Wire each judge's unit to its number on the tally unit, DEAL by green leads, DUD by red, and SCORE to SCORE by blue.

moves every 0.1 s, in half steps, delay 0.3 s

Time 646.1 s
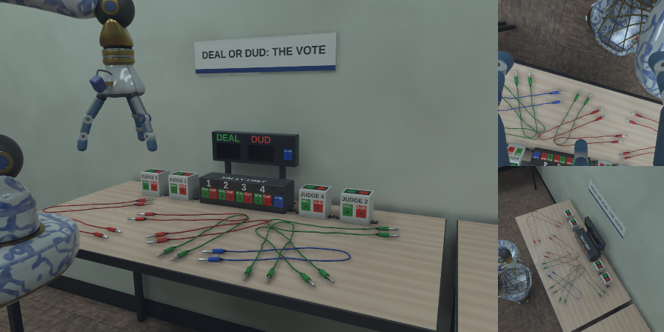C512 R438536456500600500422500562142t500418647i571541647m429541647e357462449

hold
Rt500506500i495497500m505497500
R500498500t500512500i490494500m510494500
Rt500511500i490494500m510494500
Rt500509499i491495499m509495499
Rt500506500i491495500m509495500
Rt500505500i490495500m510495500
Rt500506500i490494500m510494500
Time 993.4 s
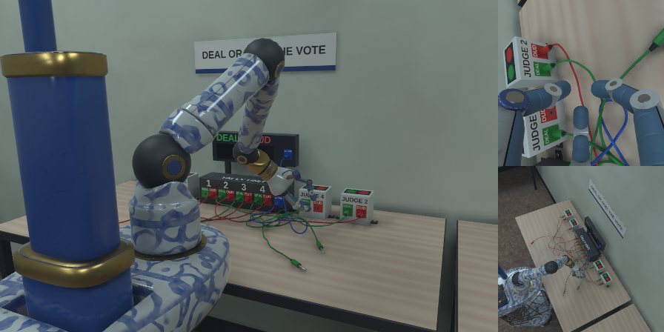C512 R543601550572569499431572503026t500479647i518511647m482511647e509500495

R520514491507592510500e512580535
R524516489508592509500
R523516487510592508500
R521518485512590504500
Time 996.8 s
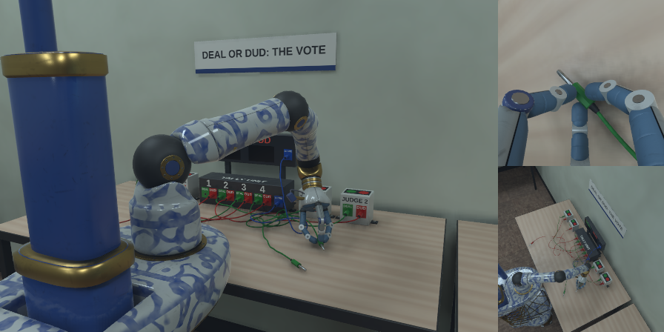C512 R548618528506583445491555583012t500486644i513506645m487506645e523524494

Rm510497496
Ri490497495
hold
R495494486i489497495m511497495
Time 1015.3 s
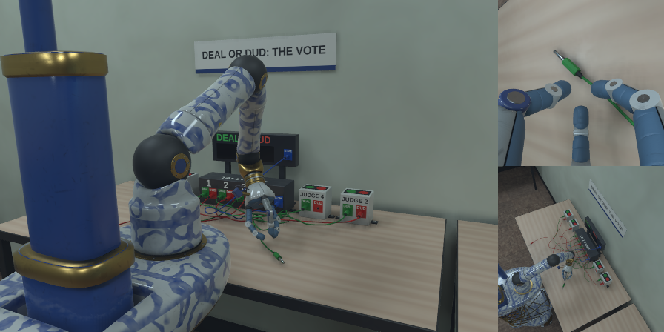C512 R511614524521577441474563573026t500479647i518511647m482510646e500504507

R520536445e504498495
R517534450500502500500e503502498
R512528465e503504501
R506520481e501506504
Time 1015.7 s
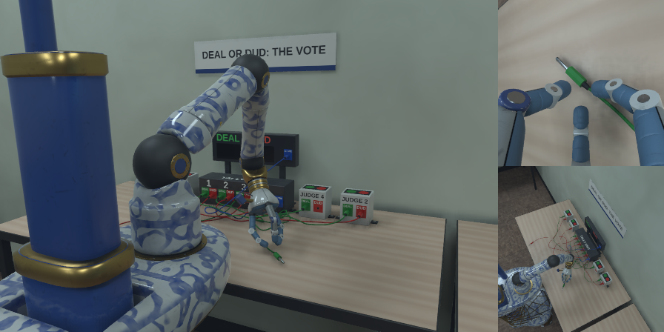C512 R514619516520578441475563574026t500479647i518511647m482510646e501504506

R501514494e499506506
R501512497t500503499i499502501m501502501e501508504
Ri499502501m502503501e502506503
Rt500507497i495501499m505501499
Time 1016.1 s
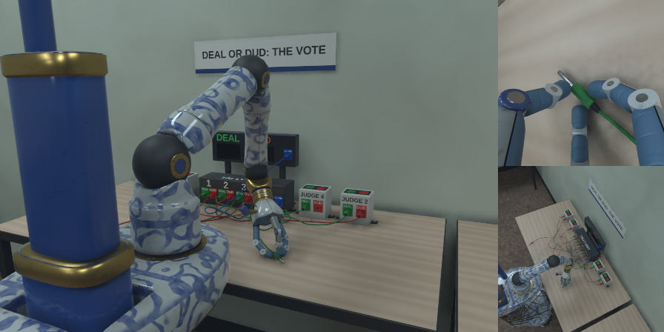C512 R516623511520578441475563574021t500479647i516506645m483506645e501504506

R501508497t500509496i491499497m509499497
Rt500507497i493500498m507500498
Rt500503499i498502500m502503500
R500506500
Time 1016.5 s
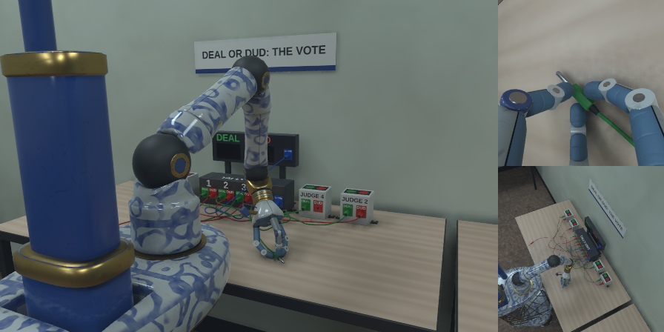C512 R516624511520578440476563574013t500484645i513504643m486504643e501505506

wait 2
R500498500
R500486500
R500468500i497501500m503501500
R500456500t500503500i495499499m505499499
R500470500t500503499i494498498m506498498
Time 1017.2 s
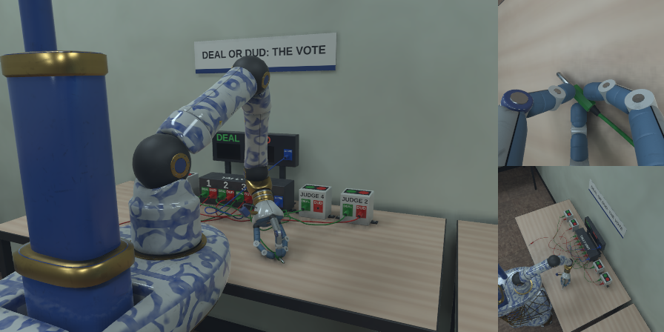C512 R516623511520578440475563574013t500486645i513505644m486506644e501504506

R501490502t500504499i492497497m508497497
Rt500505498i491496496m509496496
Ri490496496m510496496
hold
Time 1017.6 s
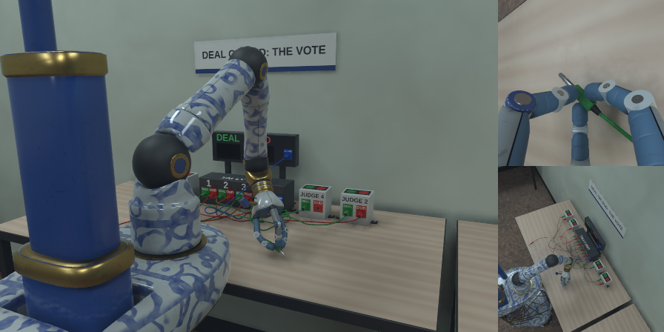C512 R516617511520578441475563574010t500489644i512505645m487506644e500500503

Rt500502499i490497495m510497495
Ri490498495 B500503500
B500510500
B500520500
B500530500
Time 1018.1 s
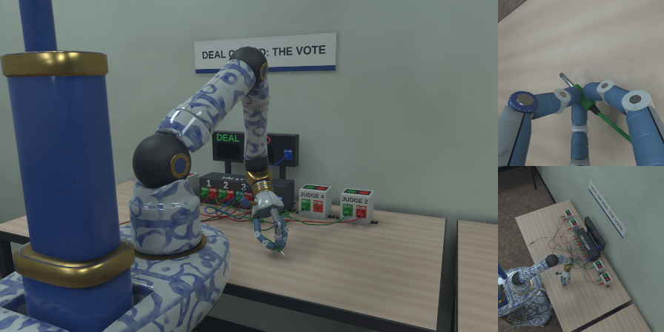C512 R516617511520578441475563574008t500491643i512504645m487505645e499500504

B500538500
B500544500
Rt500501500m511498495 B500549500
Ri489499495 B500551499
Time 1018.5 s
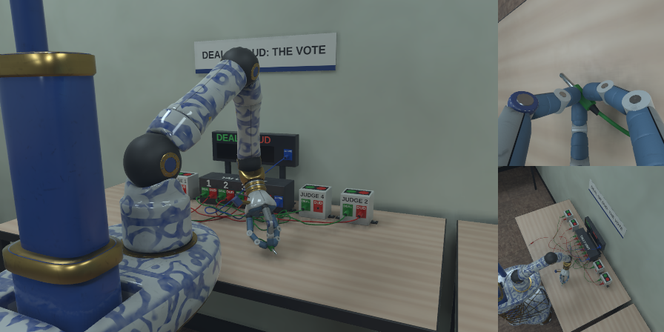C512 R507617515520578441475563574008t500491643i512504645m487505645e489500509

B499550499
B499547500
B500542500
B500535500
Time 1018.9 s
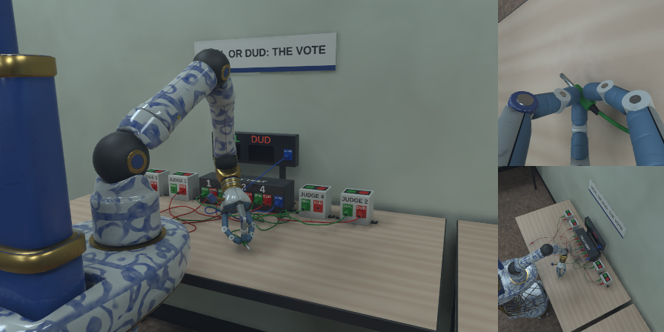C512 R488617525520578440475563574008t500491644i512504645m487505645e469500518

B500527500
B500516500
B500507500
Rm511499495
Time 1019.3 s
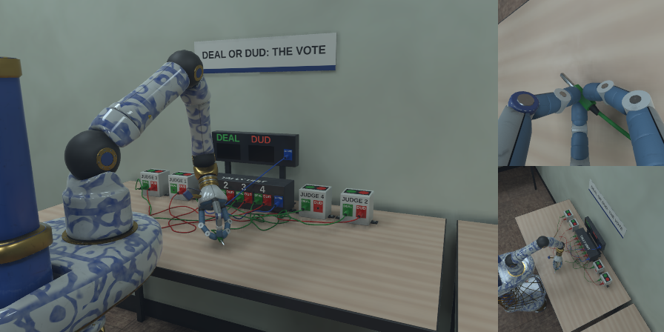C512 R472617532520578440476563574008t500491644i512504645m487505645e455500525

hold
hold
R499496503
R502476513500494500500i488499494
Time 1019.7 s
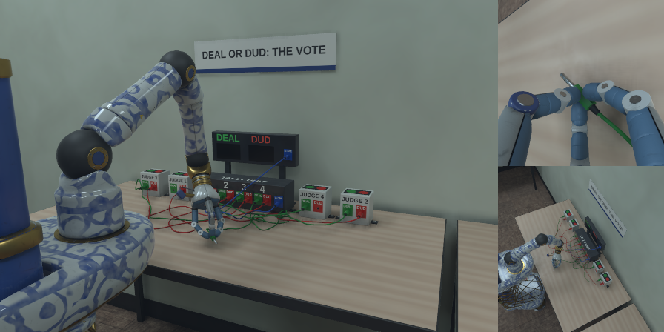C512 R470617533520578440475563574008t500491644i512504645m487505645e454500526

R504456527503484501500m512498494
R503448532507462503500
R503446532508440504500
R500448532507428507500
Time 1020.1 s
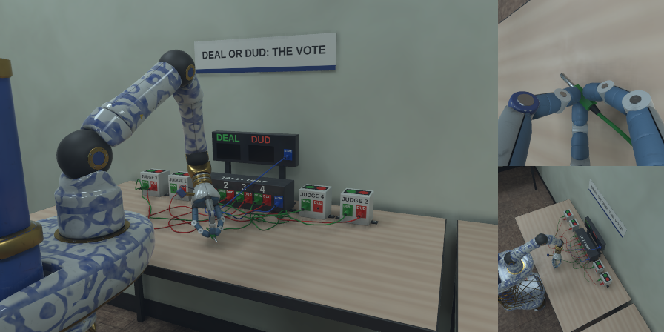C512 R470613535522578441473563573008t500491644i512505645m487506645e452497525

R498452533508426509500t500500499
R498458536507424510500t500499500
R497462541507424510500
R493468543505424511500e488464450
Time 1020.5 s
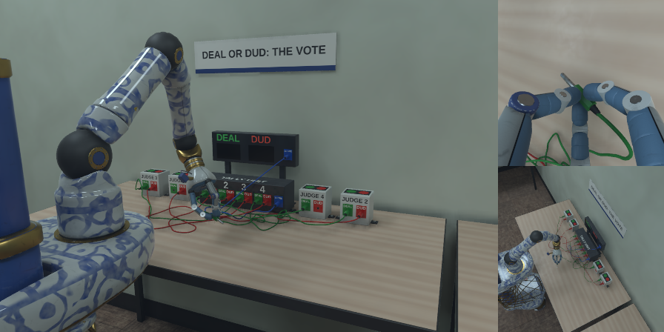C512 R471604542538582458445557561008t500491644i512505645m487506645e446487519

R493472546502424511500e494470456
R491478550501424504500e493478466
R487486552499422503500
R483492550498422501500
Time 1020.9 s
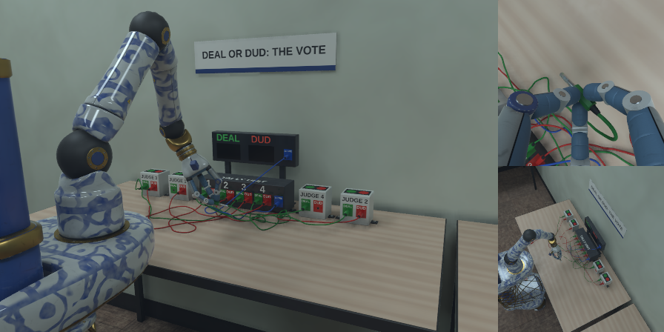C512 R470595553548587491414549516008t500490643i512505645m487506645e441476506

R482494551501424502500
R479500551501424502500m513498494
R475506549500422500500
R471512546502422499500
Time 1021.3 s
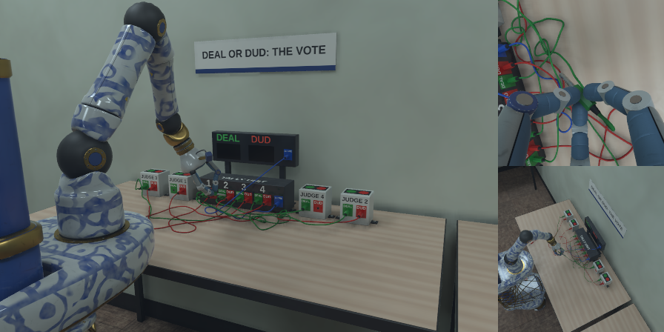C512 R467592565544588518419547465008t500490643i512505645m487506645e440473502

R470514545504424499500
R469518543509424499500e543520499
R468524541512424497500t500499501e573536493
R467526540516426499500e598554484
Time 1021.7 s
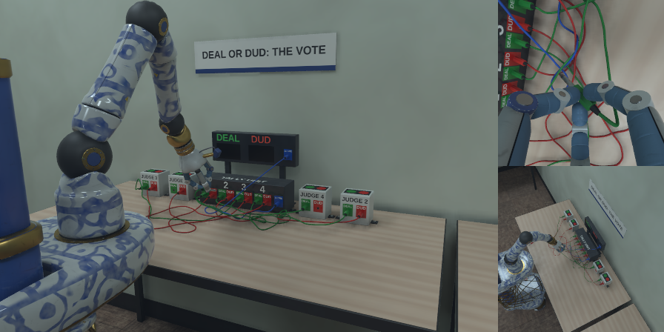C512 R461594576527588539451547427008t500490643i512505645m487506645e444474501

R465526541517426500500e606568481
R465526541518426502500e596576488
R466526543519426506500e579576499
R466524543518428509500e559574515
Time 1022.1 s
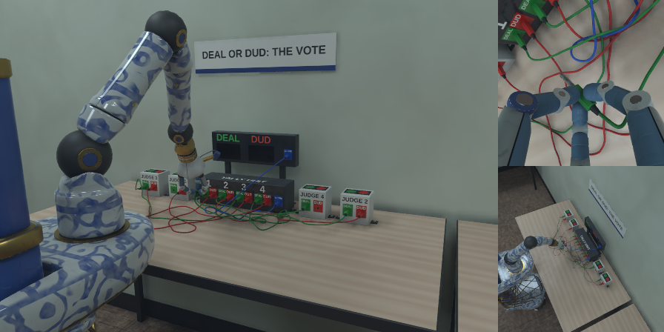C512 R453599585502584555498555417009t500490644i512505645m487506645e460484500

R465526541517428510500e544576533
R460524544515430511500e528578548
R455524548511436512500e513578561
R441526555507458507500
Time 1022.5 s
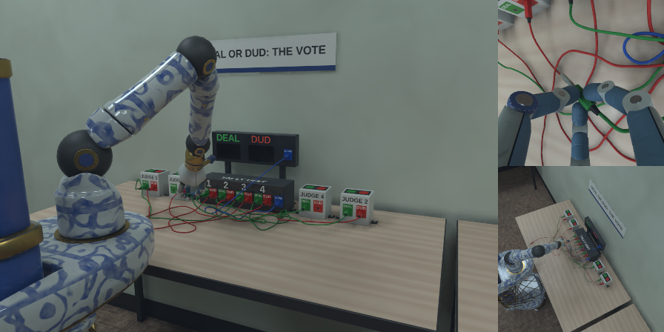C512 R443603594467575557538566435009t500489644i512505645m487506645e473499504

R428526564505482504500
R430520558501496502500t500504498i491497495m509496495
R444514546
R469508526t500503498
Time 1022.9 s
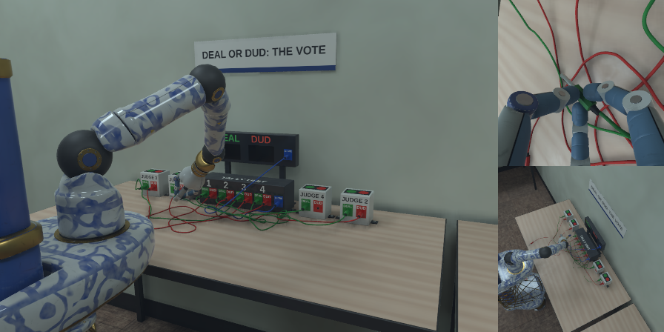C512 R431608605442569544555573459009t500489644i512505645m488506645e472513518

R488502508
Rt500501499
hold
R497500502i489498495m510497495
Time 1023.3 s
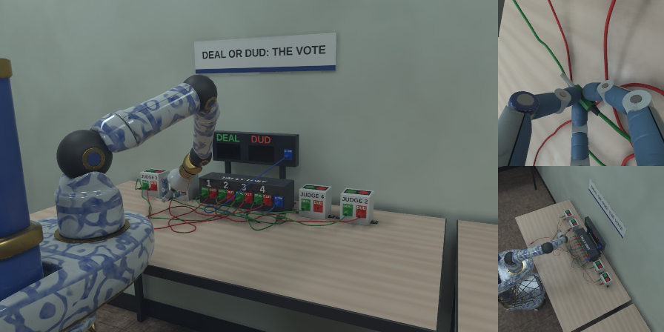C512 R421611613441568543555573459008t500491643i512504644m487505645e467515524

R487500513t500502499m511497495
R475498524
R467498530
R464500532
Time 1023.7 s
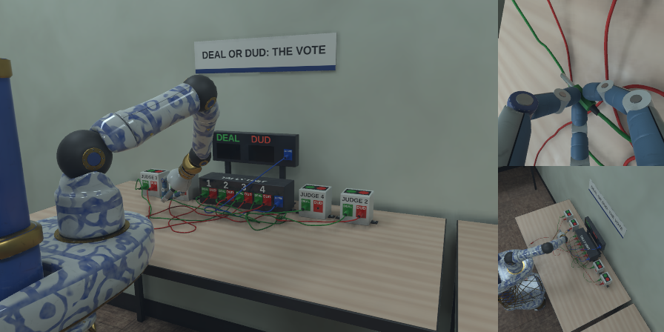C512 R421611613441568544555573459008t500491643i512504644m487505645e467516525

R464500532
R467500530i488498494m512497494
R472500526
R476500521
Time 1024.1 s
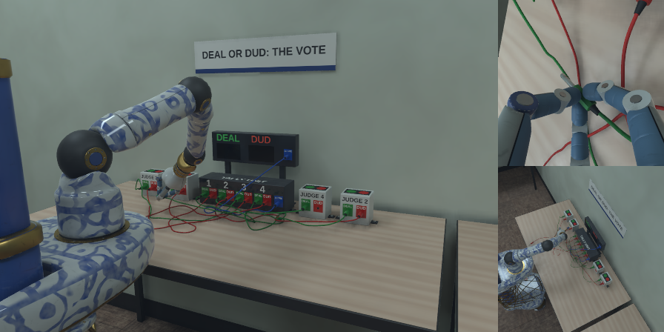C512 R414611620441568543555573459008t500491643i512504644m487505645e461517531

R485498513
hold
hold
Rt500501500i488499494
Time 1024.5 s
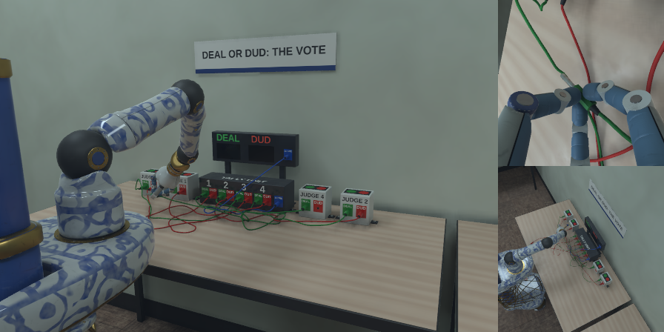C512 R408611625441568543555573459007t500491643i512504644m488506645e457518534

hold
R498500501
R488500508
R476500519
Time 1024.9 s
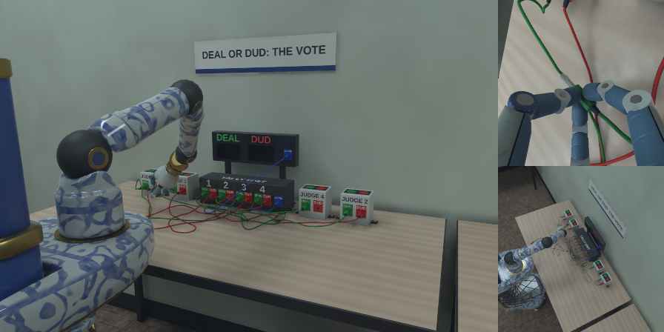C512 R408611625441568543555573459008t500491643i512504644m488506645e457518534

R468500524i487499494
R465500527
R468498527
R471498522m513497494
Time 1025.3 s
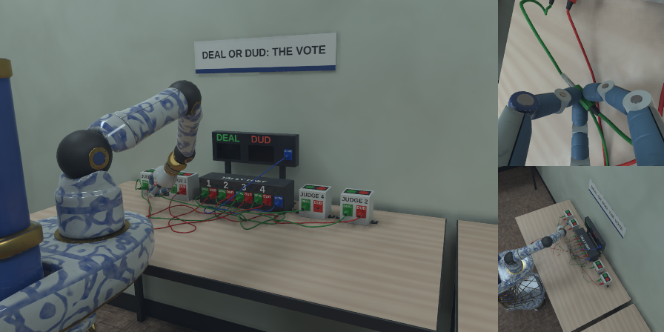C512 R405611628441568543555573459008t500491643i512505644m488506645e453519537

R482500512
hold
hold
hold
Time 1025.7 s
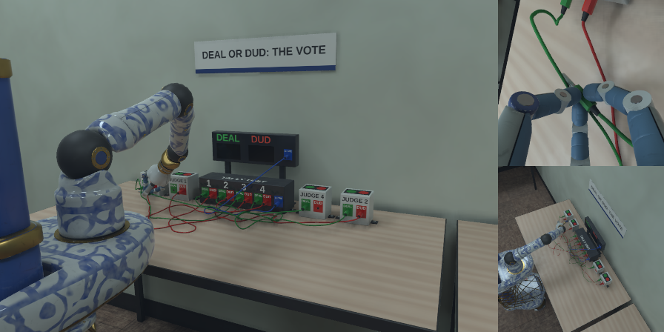C512 R398611633441568543555573459008t500491643i512505644m488506645e448521541

hold
R498500501m513497493
R492500503
R491500504
R489500505
R488502503m514497493
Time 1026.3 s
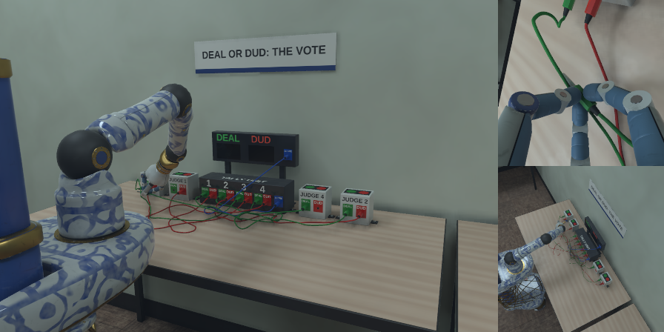C512 R398611633441568543555573459007t500491643i512505644m488506645e448521541

R488502503t500500501
R489500505
R489500505
R488500503t500500499
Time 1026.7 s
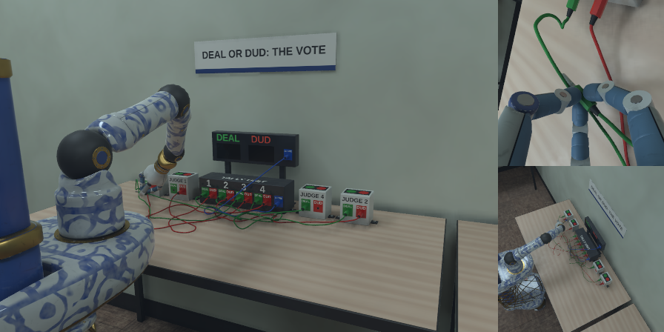C512 R396612634441568543555573459007t500491643i512505644m488506644e447521542

R488500503
R489502505
R489502505
R488502503
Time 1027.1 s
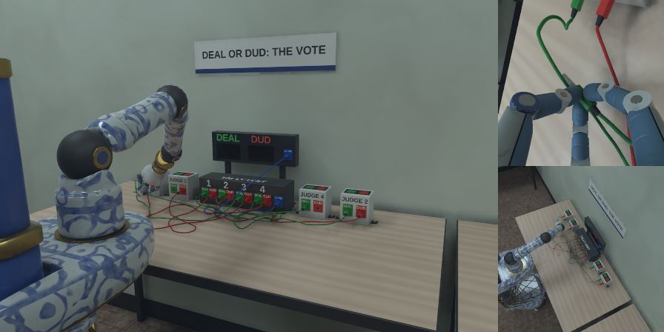C512 R393612635441568543555573459008t500491643i512505644m488506644e445522543

Rt500504499i489496495m511495495
hold
R498498501
Ri488495494m512495494
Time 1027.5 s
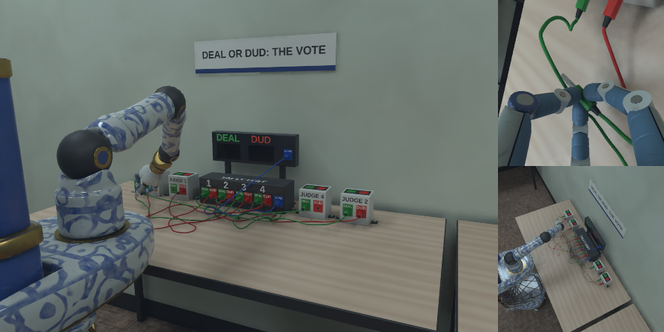C512 R391612636441568543555573459008t500491643i512505644m488506644e443523544

Rt500503498
R500500500
Rt500504498
hold
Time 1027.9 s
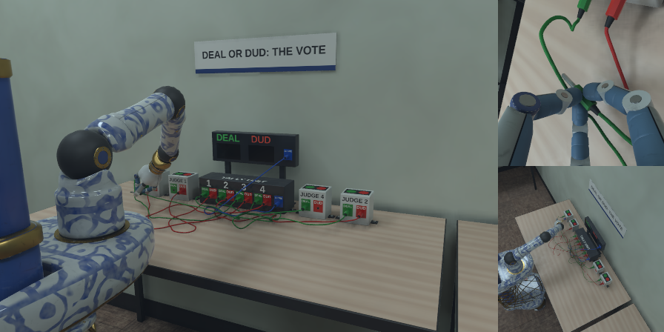C512 R390612636441568543555573459007t500493643i512504645m488506645e443522544

hold
hold
hold
hold
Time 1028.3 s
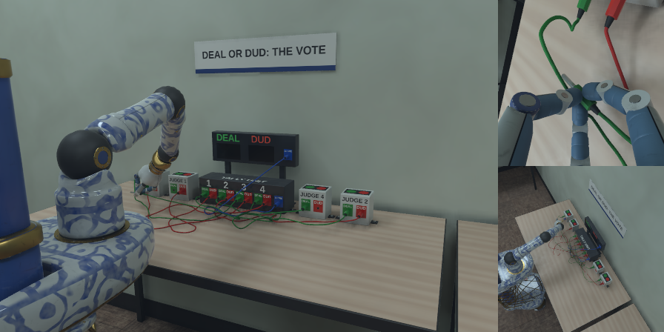C512 R390612636441568543555573459006t500493643i512503645m488506645e443523544

hold
Ri488497495m511495495
hold
hold
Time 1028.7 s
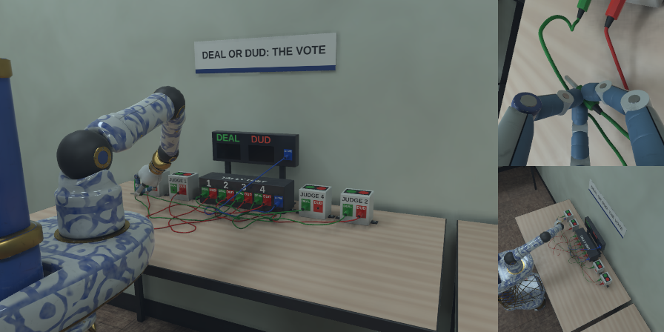C512 R390612636441568543555573459003t500495642i511502644m489505644e443523544

Ri488497494
Rt500503499m512496494
hold
Ri487497494
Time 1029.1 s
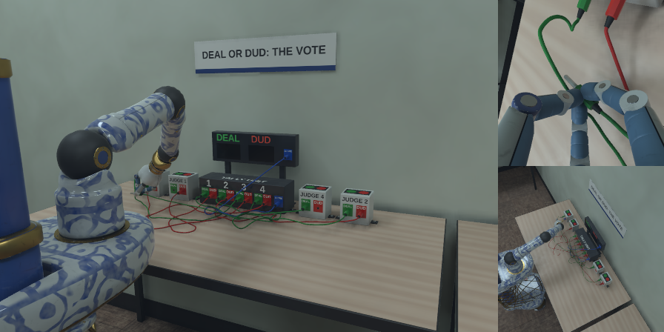C512 R390612636441568543555573459003t500495642i511502645m489504645e443523544

Rm512495494
hold
Rt500503499
hold
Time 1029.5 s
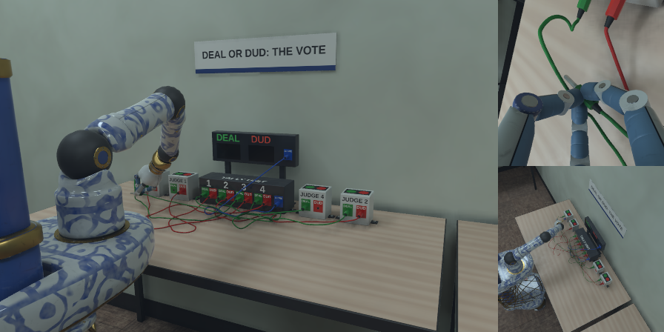C512 R390612636441568543555573459003t500495643i511502645m489504645e443523544

hold
R524504489501506502500
R546510478502512503500
R554510473505528504500
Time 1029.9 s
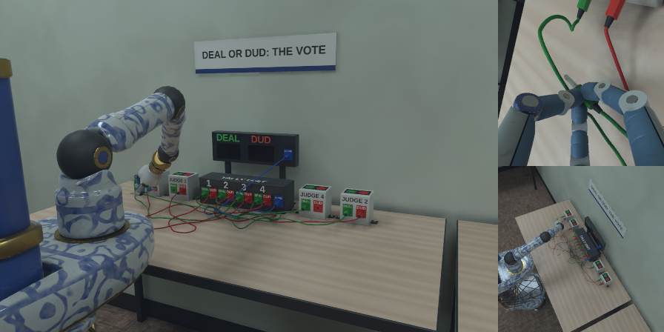C512 R390612636441568543555573459003t500495643i511502645m489504645e443523544

R550512473506544505500
R543512478506560505500
R538510484505568504500e579562456
R535508491499574498500e535544483
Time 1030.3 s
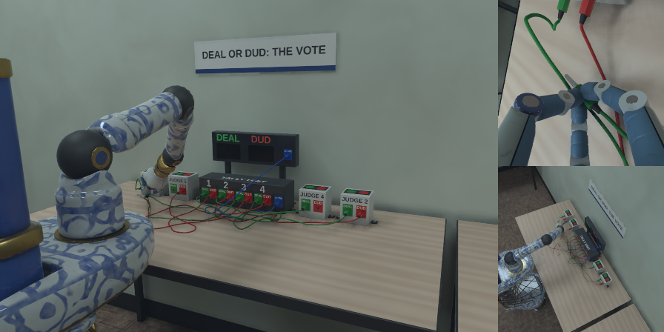C512 R398614633445566551549575455002t500495643i511502645m489504645e452522539

R530508498491574497500e484510516
R522514507483570497500e451494538
R516520513482560498500
R508522509487538499500
